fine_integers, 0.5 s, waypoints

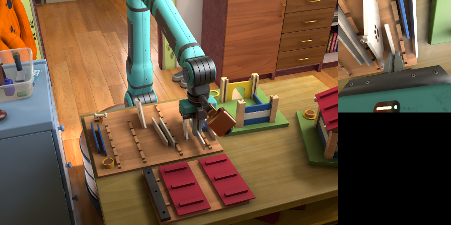R 636 -53 47, 0 0 -100, 22 98 0, 5. Camera 1525 -630 839, -73 39 -56, 47 88 -1
63633,-5335,4658,-3453,-31224,-44,490

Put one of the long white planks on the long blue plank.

62918,1349,13920,-3450,-31226,-39,0
